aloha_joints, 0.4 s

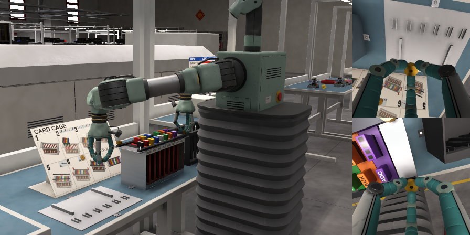R joints 84 37 -96 120 -131 101 9, 412 -138 205, 0 0 -100, -72 -70 0, 19, tips 0 -17 146, 15 7 146, -15 10 146. L joints 77 60 -90 99 -127 94 139, 479 363 169, 0 0 -100, -60 80 -1, 18, tips 0 16 146, 15 -8 146, -16 -10 147. Torso joints 452. Base. Camera -562 1376 627, 55 -81 -20, -83 -56 2
[1.336, 1.040, -1.575, 1.730, -2.221, 1.648, 2.427, 0.13, 0.000, 0.016, 0.146, 0.015, -0.008, 0.146, -0.016, -0.010, 0.147, 1.462, 0.640, -1.674, 2.096, -2.281, 1.767, 0.153, 0.13, 0.000, -0.017, 0.146, 0.015, 0.007, 0.146, -0.015, 0.010, 0.146, 0.452, 0.000, 0.000, 0.000]

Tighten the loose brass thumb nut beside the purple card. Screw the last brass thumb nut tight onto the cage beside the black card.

[1.465, 0.969, -1.573, 1.916, -2.230, 1.812, 2.538, 0.03, 0.000, 0.002, 0.139, -0.002, 0.002, 0.135, 0.004, 0.002, 0.135, 1.330, 0.642, -1.502, 2.104, -2.416, 1.952, 1.046, 0.03, 0.000, -0.003, 0.139, -0.005, 0.001, 0.135, 0.002, -0.004, 0.135, 0.451, 0.000, 0.000, 0.000]
